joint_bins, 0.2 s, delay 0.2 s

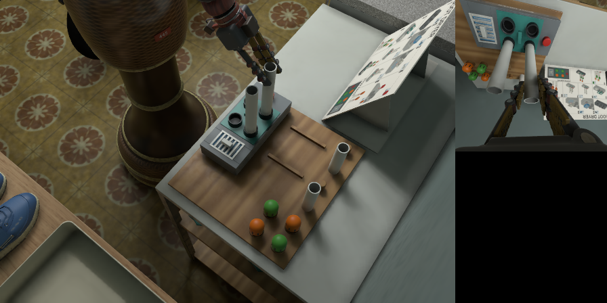R joints -1 -21 84 79 67 15 -86, 597 72 250, 50 24 -83, -41 91 1, 30. Torso joints 418. Camera 1053 -411 1067, -38 28 -88, 64 76 -3

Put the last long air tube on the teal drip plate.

128 128 131 125 129 128 126 52 128
